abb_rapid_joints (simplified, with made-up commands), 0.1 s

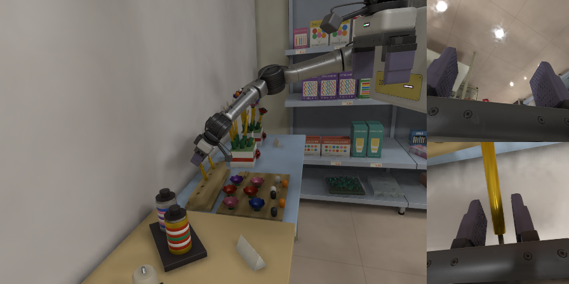R joints 81 16 -109 60 52 -57 -96, 734 -163 144, 56 -22 -80, 33 94 -2, 34. L joints 112 73 -83 130 113 -106 61, 342 327 466, 0 0 -100, 0 -100 0, 94. Torso joints 403. Base. Camera 644 832 525, 2 -95 -30, -100 1 -9
T_ROB_R: MoveAbsJ [80.6,16.5,-109.5,59.9,52.3,-56.6,-96.5], v10, fine, tool0;
T_ROB_R: g_MoveTo 34.2;
T_ROB_L: MoveAbsJ [111.8,73.1,-83.4,130.4,113.3,-106.3,61.1], v10, fine, tool0;
T_ROB_L: g_MoveTo 94.0;
Set_torso [403.4];
Set_base [0.0,0.0,0.0];

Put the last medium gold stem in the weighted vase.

T_ROB_R: MoveAbsJ [79.6,15.6,-109.3,57.2,52.5,-55.3,-97.7], v150, fine, tool0;
Set_base [-0.2,0.1,0.0];
